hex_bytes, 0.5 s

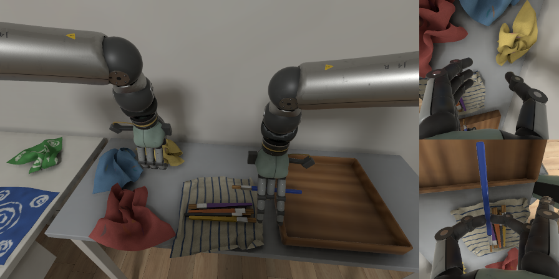R 150 474 330, 0 99 -11, -8 -11 -99, 5, tips 0 -14 128, 23 92 138, 0 9 130, -23 87 141. L -146 419 427, 2 97 26, 10 -26 96, 60, tips 0 40 145, 23 -38 147, 0 -38 147, -23 -38 147. Base. Camera 551, 0 66 76, 100 0 0

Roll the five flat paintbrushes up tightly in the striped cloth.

47E8A98FA7C580F7A5FFF8008008008008008008008008008008008008047FE7FF800800800860800800800800800800800800800800800800800800800
